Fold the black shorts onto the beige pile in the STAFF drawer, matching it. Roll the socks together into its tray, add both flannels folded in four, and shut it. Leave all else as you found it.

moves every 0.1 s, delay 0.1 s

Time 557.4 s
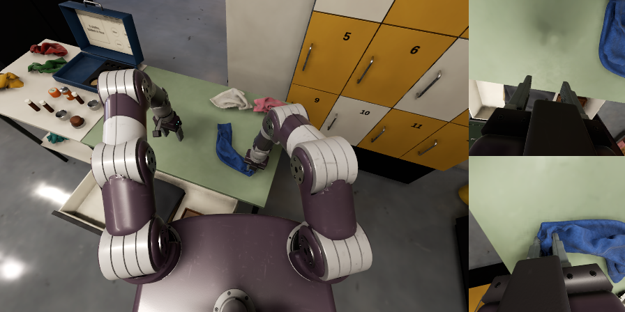C560 R518723359489599504407488536023e530602330 L432691384500600500593500463060e439581337 E500560

R498501499501500503493e506512482
Re501505494
hold
hold
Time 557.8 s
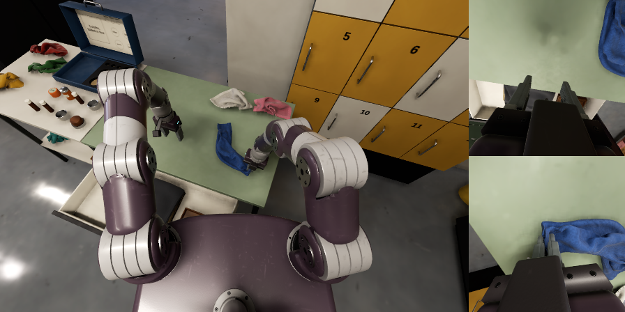C560 R516723360484599506408483535009e532605323 L432691384500600500593500463060e439581338 E500560

hold
hold
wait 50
R499495499498501494500
R497489500495502489500
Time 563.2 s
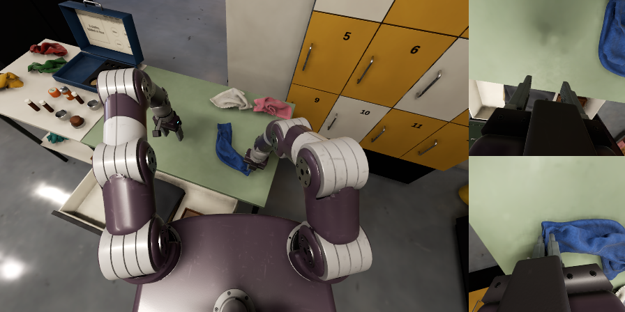C560 R516723360484599506408483535009e533605323 L432691384500600500593500463060e439581337 E500560

R496486501495502487500
R497485501495502487500
R494488502496502488500
R492492503497501490500
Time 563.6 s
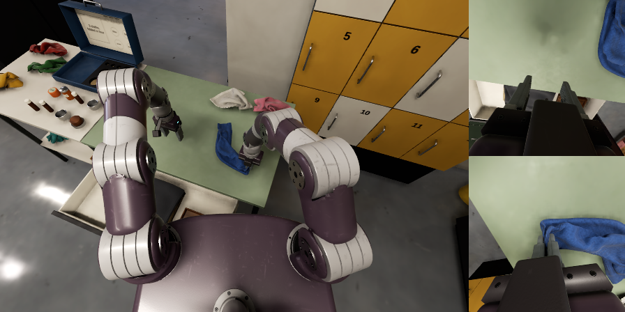C560 R515717360502600499408503538008e525600325 L432691383500600500593500463060e439581337 E500560

R491494504498501492500
R491495505498501492500
R490495504498501492500
R490496503498501492500
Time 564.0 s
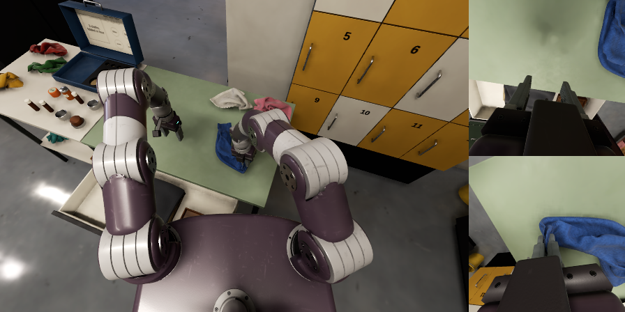C560 R511715362516599494410517540008e518603326 L432691384500600500593500463060e439581337 E500560

R490500503499500492500
R491504503500500492500
R491506504500501493500e485519503 Le500501501
R491507504501501493500e485518505 Le499501501
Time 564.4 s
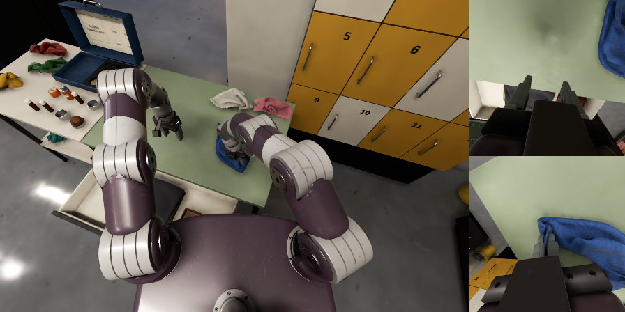C560 R507715364528596492413529540008e512609326 L432691384500600500593500463060e439581337 E500560

R492506503501500494500e487514504 Le500501501
R494504502500500496500e489509506 Le499502501
R495503502500500496500e488505509 Le500501501
R497503501501500497500e489503507 Le501501501
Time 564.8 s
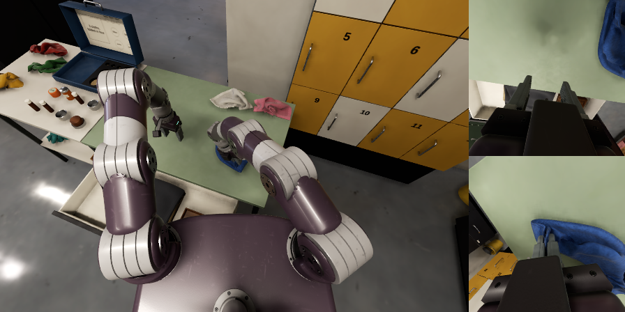C560 R503718366537593492416537541008e506615329 L432691384500600500593500463060e439581337 E500560

R499501499501500498500e496502502
Re499501501 Le500502501
hold
hold
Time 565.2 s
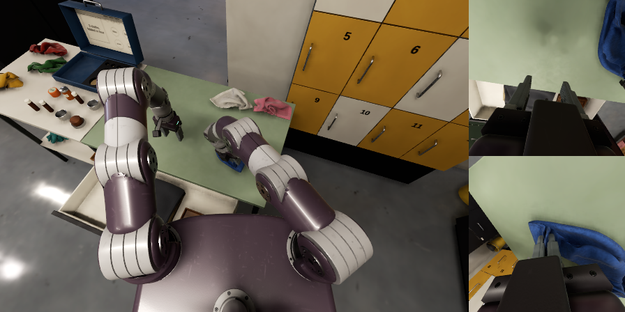C560 R502719366540591492418540541008e503615330 L432691384500600500593500463060e439581337 E500560

hold
R498504501501500507500
R495507502502500513504
R496503501502500509500
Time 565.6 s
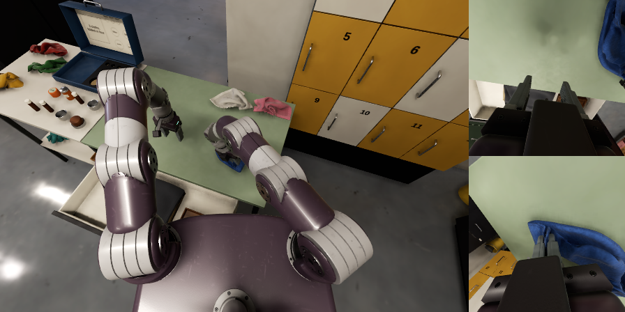C560 R501720366537593493416536541008e504614331 L432692384500600500593500463060e439581337 E500560

R497499500501500503511
R497497501
R497495501500500501506
R497489500500500504500
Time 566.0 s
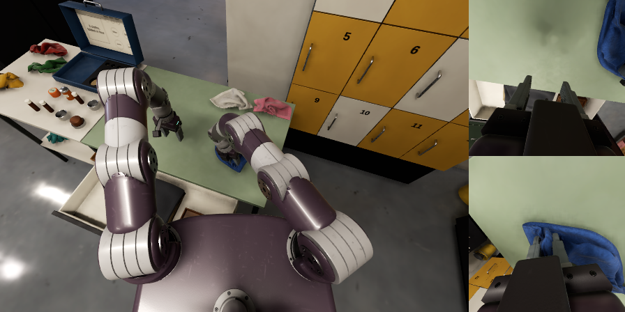C560 R499720367529596494414529541024e505612332 L432691384500600500593500463060e439581338 E500560

R498483500501500507505
R499480500501500508500
R500480499500500508518
R506482497501499509500
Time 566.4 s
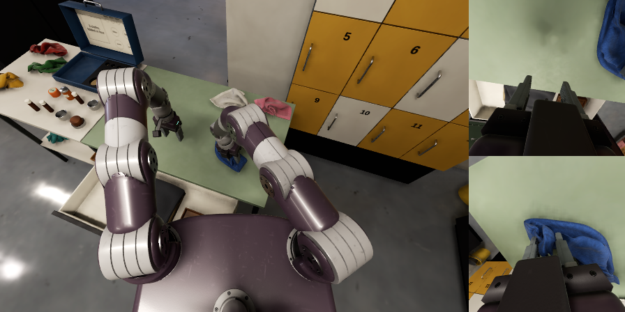C560 R498714368521598495411521542035e507603332 L432691383500600500593500463060e439581337 E500560

R513484494502498511517
R517485493502498511500
R517486493502498510500
R511491496502499506500
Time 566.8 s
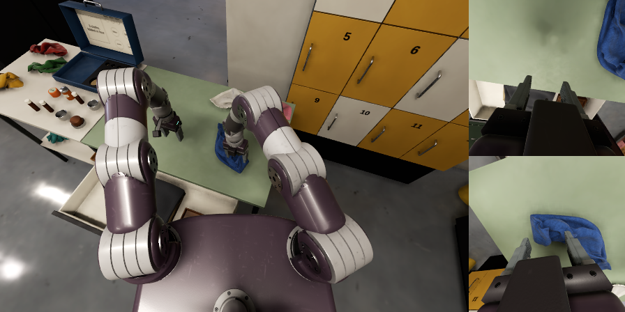C560 R502707366505600498408506540070e514590333 L432691384500600500593500463060e439581337 E500560

hold
hold
hold
hold
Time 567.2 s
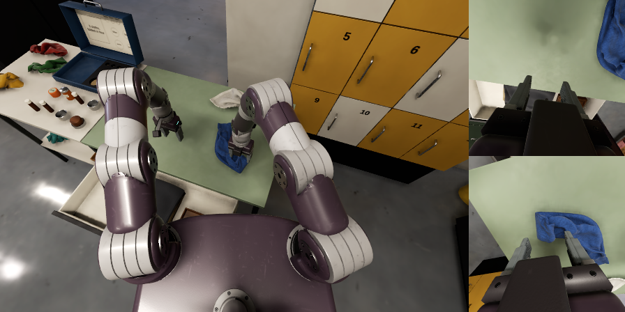C560 R504705365500600500408500539070e517586334 L432691384500600500593500463060e439581338 E500560

hold
R504508496501504504491
R507517495503507508482
R508520495504509509500
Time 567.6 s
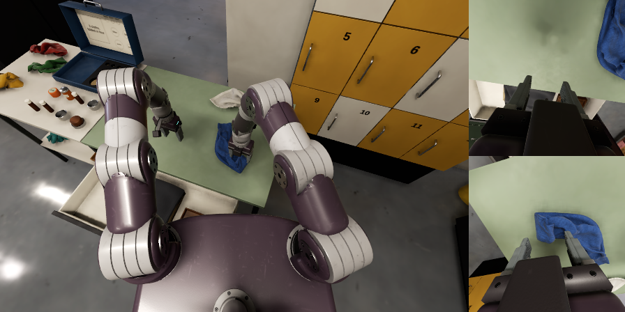C560 R505707365498600501409498541065e518587334 L432691384500600500593500463060e439581338 E500560

R509518495505509508500
R507516497
R503513498
R501512498500501501500
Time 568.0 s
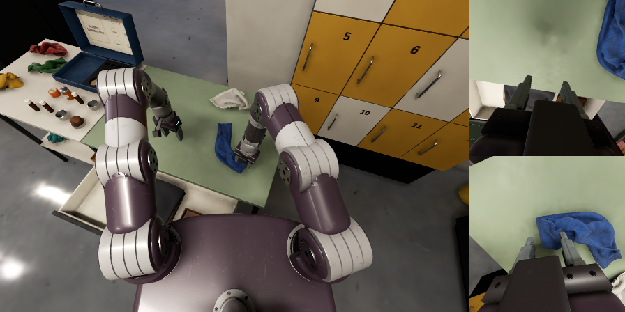C560 R508715363488599507415486550052e522593336 L432691384500600500593500463060e439581337 E500560

R500512499
R500512499
R501511499500499500492
R499507500
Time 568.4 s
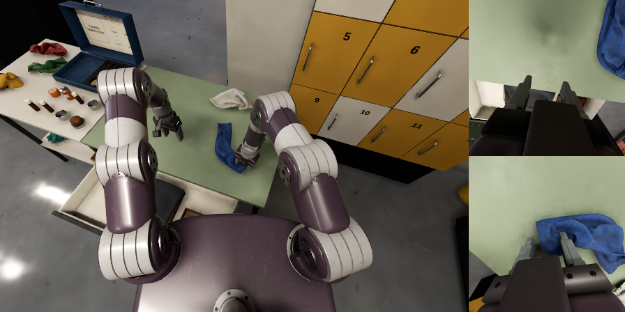C560 R508721363487599507415486551052e523599336 L432691384500600500593500463060e439581337 E500560

R498503500501500501492
R497502500
R498502500500500500491
R497503500500500501500
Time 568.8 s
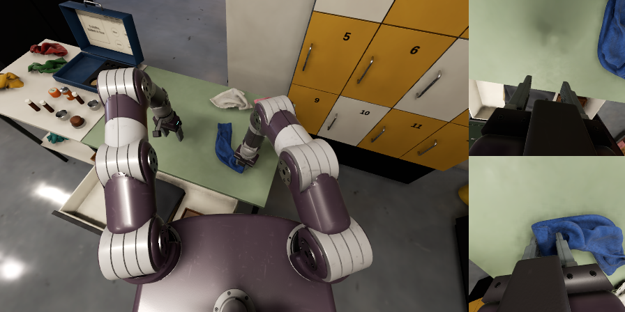C560 R507722364486599508415484551036e523601336 L432691384500600500593500463060e439581338 E500560

R497503500501501501492
R497503500501500501500
R497504500501500502490
R497504500
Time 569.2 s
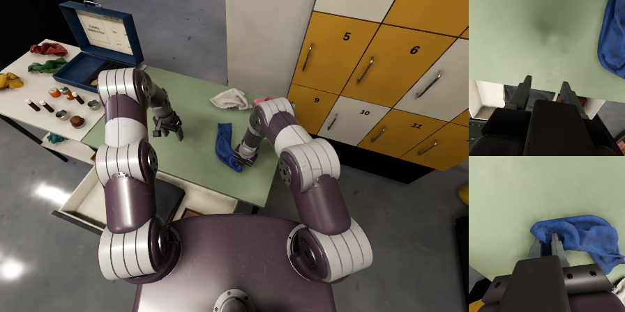C560 R505722366485598510416482550020e523601335 L432691384500600500593500463060e439581338 E500560

R498505500500500501493
R498505499500500500494
hold
hold
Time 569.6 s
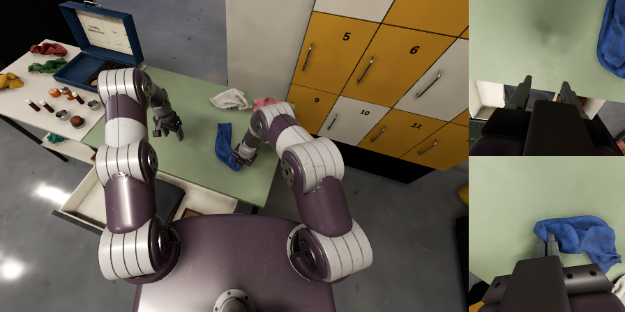C560 R504722366483598511416480550008e523603333 L432691384500600500593500463060e439581338 E500560

hold
hold
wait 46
R499495499497500496500
R497486500495501493500
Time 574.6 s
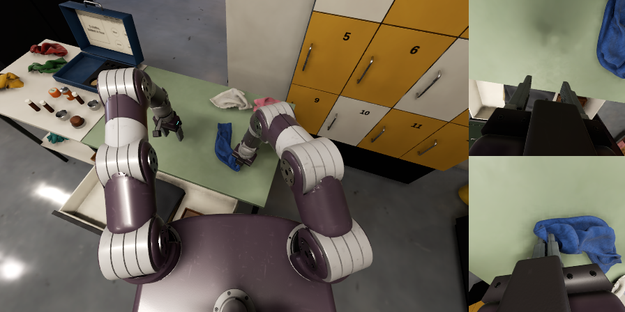C560 R504722366484598510416481551008e523602333 L432691384500600500593500463060e439581338 E500560

R495482502494502491500
R494481503494504490500
R491484505494507490500
R489488507495508491500
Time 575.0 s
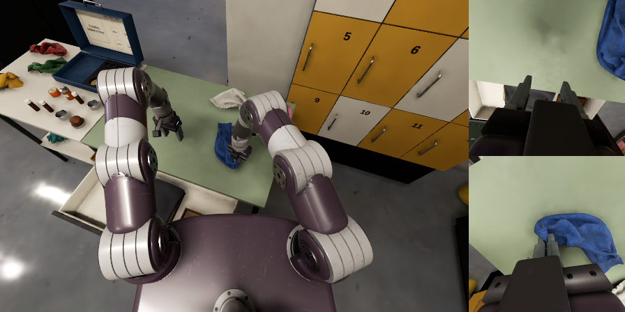C560 R501715367497600501417497556007e517596334 L432691383500600500593500463060e439581337 E500560

R493494505497505494500
hold
hold
R501499499
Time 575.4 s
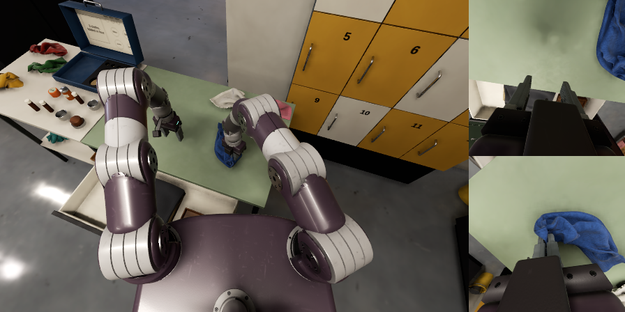C560 R499713369504600497421505560007e513598334 L432691383500600500593500463060e439581337 E500560

R500499500499501500500
R493503505498504498500
R487508510497508496500
R488510510498508497500
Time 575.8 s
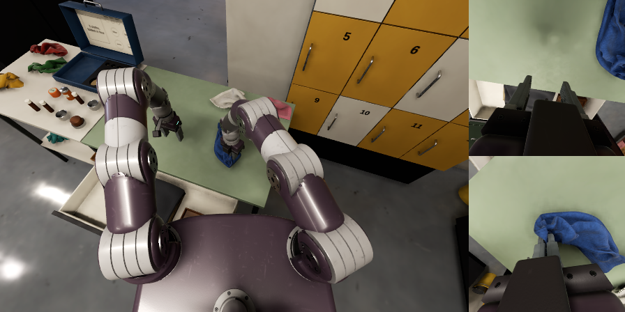C560 R496714371506600495423508564007e512601334 L432691384500600500593500463060e439581338 E500560

R491511508500507499500
R494510505
R496508503501502501521
R495504505501501502500
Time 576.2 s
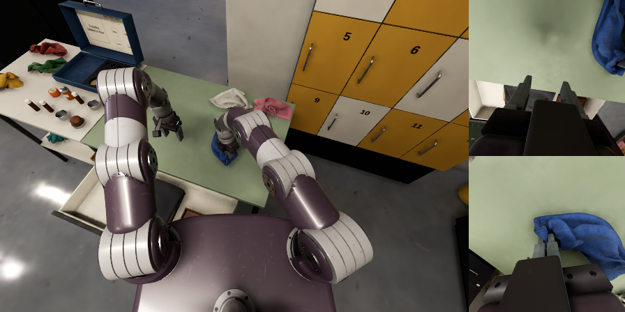C560 R492718375508599493429511570009e510612334 L432691383500600500593500463060e439581337 E500560

R493499507503500503510
R491495508505500504500
R490493508505500505500
R489490509505500505500
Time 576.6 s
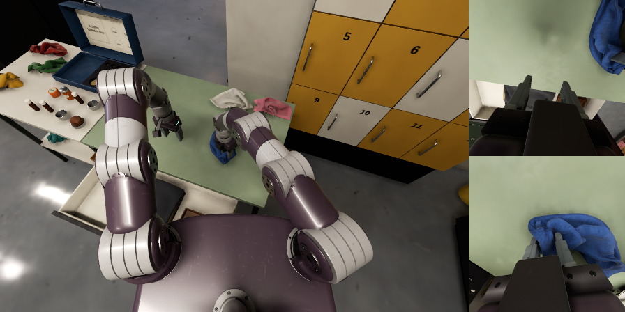C560 R489718378503600497429504571034e510614334 L432691383500600500593500463060e439581337 E500560

R490489508504500505506
R491484506503500503500
R494477504501500501510
R497471502499500499500
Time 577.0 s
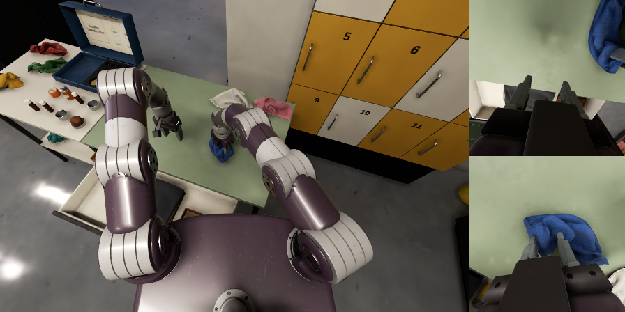C560 R484712382498600502429497571050e509610334 L432691383500600500593500463060e439581337 E500560

R501471500498500498500
R502481499498500498500
hold
R501499498
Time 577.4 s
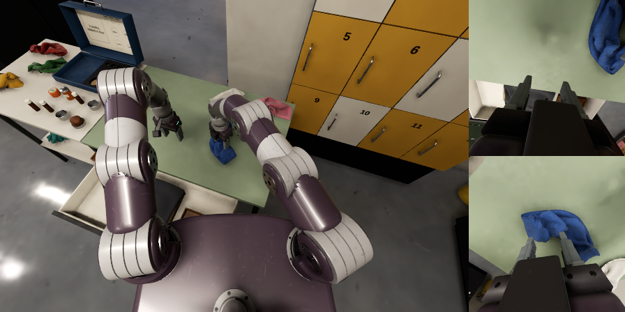C560 R484703383500600500429500571050e509602333 L432691384500600500593500463060e439581338 E500560

hold
hold
E499499
E484497
E457492
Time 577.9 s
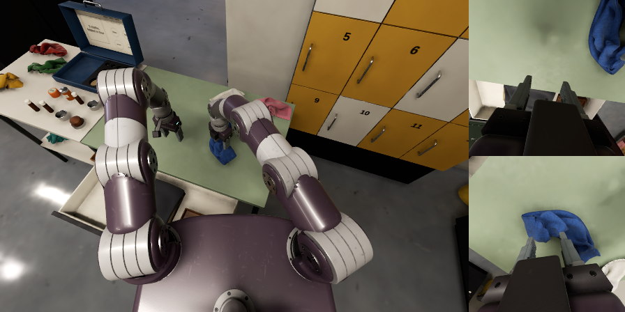C560 R483703382500600500429500570050e508603333 L432691383500600500593500464060e439581337 E500560

E423485
E393479
E371475
E360473
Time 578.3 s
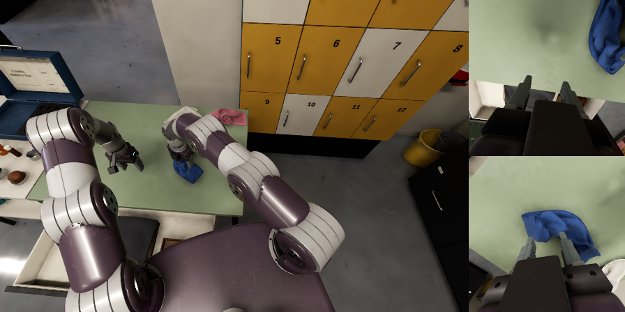C556 R434704368500600500409500542050e474604330 L385693352500600500600500497060e407582311 E480556

E363473
E378476
E405482
E441489
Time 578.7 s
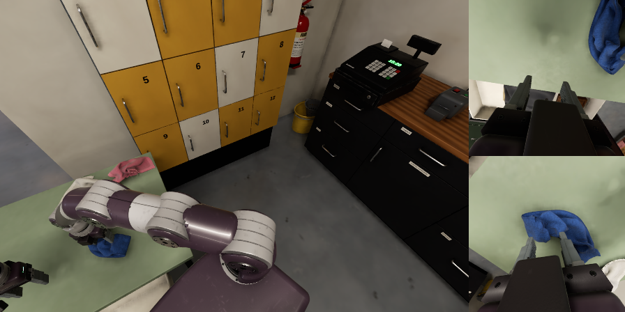C550 R370706310500600500401500486050e424606301 L338695270500600500585500553060e379584247 E447550

hold
hold
hold
hold
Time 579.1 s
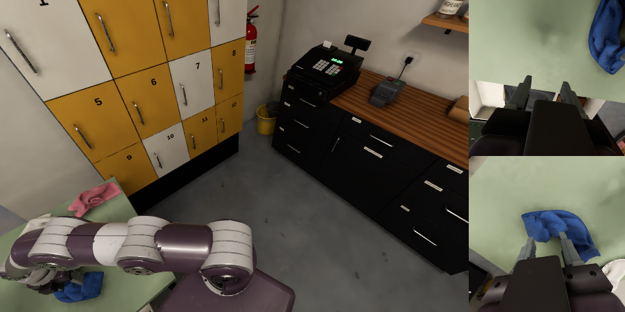C548 R360707290500600500404500472050e415606289 L334695246500600500577500564060e378585230 E438548

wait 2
R509496508500507500500 L505498498500505500500
R517494515500515500503 L508497496500511500497
R521493516500518500500 L509496496500513501500
R521493516500518500503 L509496496500513501500
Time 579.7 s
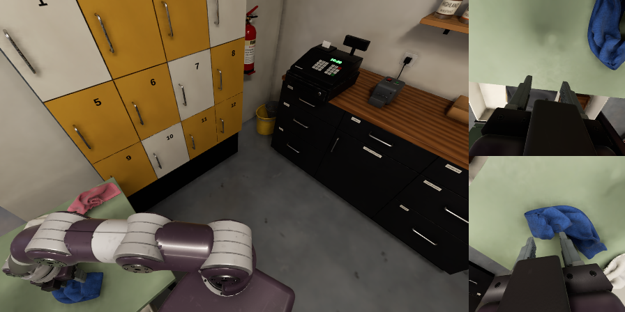C548 R363706293500600500402500482051e415602291 L335695245500600500581499558057e378583229 E438548

R520492517500517500500 L509497496499513500500
R519493517500517500500 L508497496499513500500
R519493516500518500500 L509497496500513500500
R519493516500518500500 L509497496500513500497
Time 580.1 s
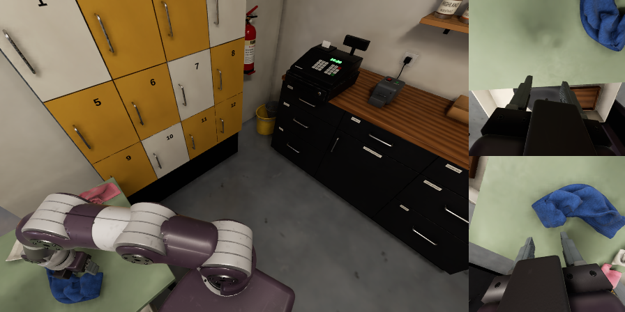C548 R371703300500600500400500510054e418593295 L338694243500600500592500540057e379580228 E438548

R520493516500517500500 L509497495500513500500
R520493517500517500503 L509497495500513500500
R520493517500518499500 L508497496500513500500
R519493517500518499500 L508497496499513500497
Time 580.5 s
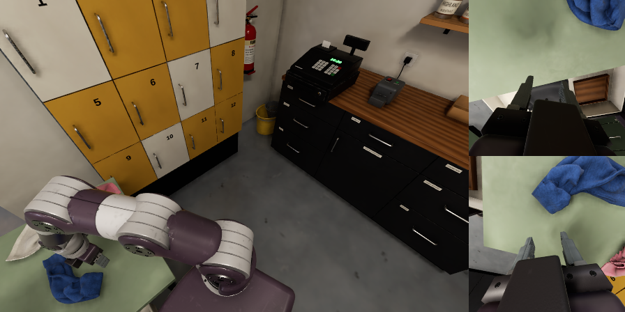C548 R380700307499600500407499536057e421586300 L342693240500600501598500521054e380577227 E438548

R519494516500517500500 L508497496499513500500
R519494516500517500503 L509497495500513500500
R520493516500518500500 L509497495500513500500
R519493516500518500500 L508497496500513500500
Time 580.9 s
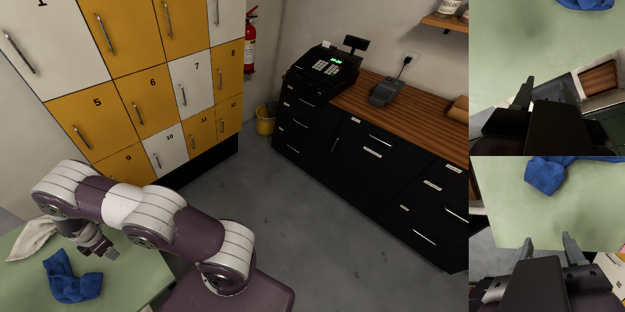C548 R388697315500600500420500560060e424581305 L345692238500600500600500500051e381575226 E438548

R519493516500517499500 L508497496500513500500
R519493516500517499500 L509497495500513500496
R520494516500517500500 L508497495500513500500
R519493517500517500504 L508497495500513500495
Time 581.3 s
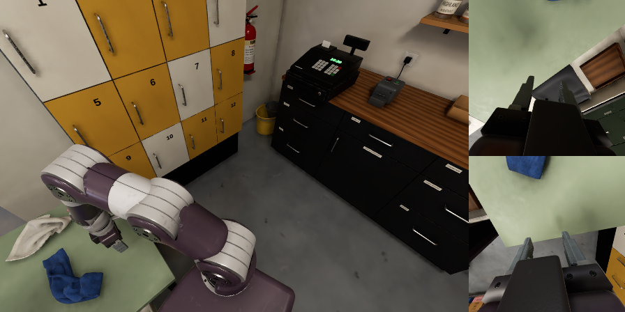C548 R396695322500600500440500580060e429577310 L348691236500600500598500480051e382573225 E438548

R519493517500518500500 L508497496500513500500
R520494516500518500500 L508497496499513500500
R519494516500517500500 L509497495499513501500
R519493516500517499500 L509497495500513500500
